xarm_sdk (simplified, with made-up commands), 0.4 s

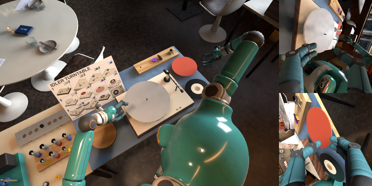R 196 -665 82, 60 34 -72, -63 -35 -69, 22, tips 0 -20 145, 12 19 146, -12 19 147. L 403 17 281, -13 -75 -64, -11 -63 77, 44, tips 0 31 145, 12 -30 147, -12 -30 146. Base. Camera 115 251 1063, 30 -40 -87, -84 -54 -4
right.set_servo_cartesian([196.3, -665.5, 82.4, -136.3, 0.4, -61.1])
right.set_gripper_position(148)
right.move_thumb(0.0, -20.1, 145.1)
right.move_index(11.5, 19.0, 146.4)
right.move_middle(-11.5, 18.8, 146.8)
left.set_servo_cartesian([403.0, 17.3, 280.5, 130.1, 0.0, -9.8])
left.set_gripper_position(295)
left.move_thumb(0.0, 31.1, 145.3)
left.move_index(11.5, -30.1, 146.7)
left.move_middle(-11.5, -29.6, 146.2)
base.move(0.0, 0.0, 0.0)

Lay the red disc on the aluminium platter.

right.set_servo_cartesian([194.9, -666.8, 48.1, -136.6, 0.3, -61.3])
right.move_thumb(0.0, -20.5, 145.0)
right.move_index(11.5, 19.3, 146.5)
right.move_middle(-11.5, 18.7, 146.1)
left.set_servo_cartesian([403.1, 17.5, 280.6, 130.1, 0.0, -9.9])
left.set_gripper_position(294)
left.move_thumb(0.0, 31.4, 145.6)
left.move_index(11.5, -29.7, 145.9)
left.move_middle(-11.5, -29.8, 146.1)
base.move(0.0, 0.1, 0.0)
